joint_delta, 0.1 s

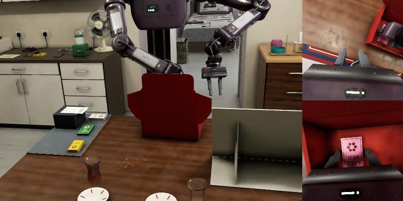R joints 40 -3 -74 51 -37 -61 121, 490 62 20, 32 -10 -94, -31 -95 0, 71. L joints 30 69 -70 123 -37 -49 112, 388 232 146, 44 -1 -90, -1 -100 0, 34. Torso joints 851. Base. Camera 1788 -88 658, -93 1 -35, 3 100 -5

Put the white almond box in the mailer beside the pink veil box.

R498507511519488487504500 B500500500
